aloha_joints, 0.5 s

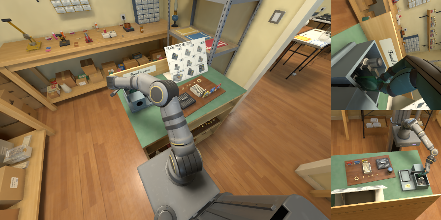R joints 13 44 42 77 -85 61 56, 637 21 128, 2 -48 -88, 98 -16 11, 0, tips 13 32 105, 20 43 106, 5 46 105. Torso joints 536. Base. Camera 5 121 641, 53 -31 -79, -51 -86 0
[0.231, 0.767, 0.729, 1.349, -1.477, 1.071, 0.982, 0.00, 0.013, 0.032, 0.105, 0.020, 0.043, 0.106, 0.005, 0.046, 0.105, 0.536, 0.000, 0.000, 0.000]

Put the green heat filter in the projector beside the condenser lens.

[0.232, 0.797, 0.726, 1.373, -1.522, 1.059, 1.034, 0.00, 0.015, 0.040, 0.102, 0.019, 0.041, 0.104, 0.005, 0.043, 0.104, 0.535, 0.000, 0.000, 0.000]
